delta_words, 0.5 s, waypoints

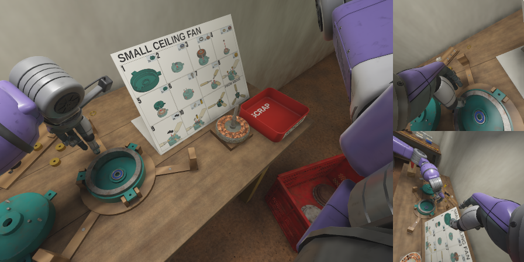R 14 34 416, -1 100 0, -100 -1 -5, 13, tips 29 45 121, 21 105 124, 6 41 68, -10 38 60. L -265 385 282, 16 98 -12, 81 -20 -56, 28, tips 15 -25 124, 23 -68 126, 6 -68 125, -10 -40 66. Base. Head -40 49. Camera 487, 0 76 65, 100 0 0

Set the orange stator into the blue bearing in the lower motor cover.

R right 0 open 58t486443502i495500499m500503506r500502506 L open 1t500501500i500500500m500499500r500500500 B500500500
